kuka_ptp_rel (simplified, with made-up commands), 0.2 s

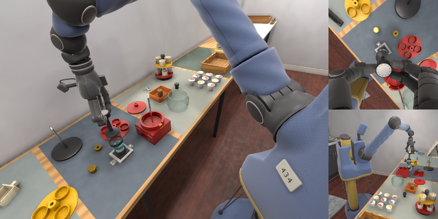R joints -22 138 36 116 -72 40 -128, 632 -361 240, 0 0 -100, 7 -100 0, 29, tips 0 -27 158, 15 25 160, -15 25 160. Torso joints 466. Base. Camera 465 77 579, -9 -77 -63, -98 18 -8

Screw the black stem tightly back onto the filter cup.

PTP_REL {A1 -1.27, A2 -0.89, A3 0.22, A4 0.66, A5 0.34, A6 -1.64, A7 0.51}
GRIP(14.6)
SET_torso({t1 0.9})
